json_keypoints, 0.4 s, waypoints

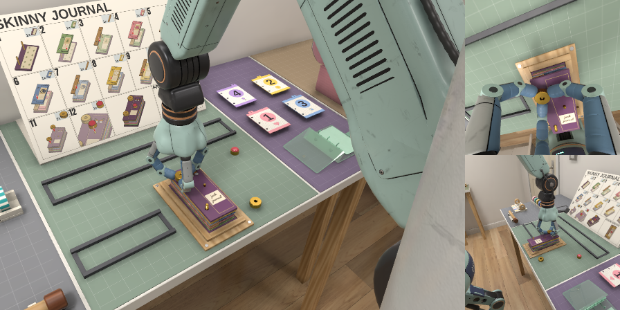R 448 -9 45, 0 -1 -100, -74 -67 1, 19, tips 0 -18 132, 15 9 132, -15 8 132. Base. Camera -40 278 582, 59 -50 -64, -59 -80 7
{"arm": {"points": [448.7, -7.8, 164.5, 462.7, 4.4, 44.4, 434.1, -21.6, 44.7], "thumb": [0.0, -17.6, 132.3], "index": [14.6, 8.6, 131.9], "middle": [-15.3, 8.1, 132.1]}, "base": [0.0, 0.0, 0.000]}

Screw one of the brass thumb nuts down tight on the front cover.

{"arm": {"points": [448.0, -7.6, 164.6, 467.3, -4.7, 44.6, 429.4, -12.2, 44.6], "thumb": [0.0, -18.6, 132.4], "index": [15.6, 8.8, 131.9], "middle": [-16.4, 9.1, 132.1]}, "base": [-0.2, -0.2, 0.000]}
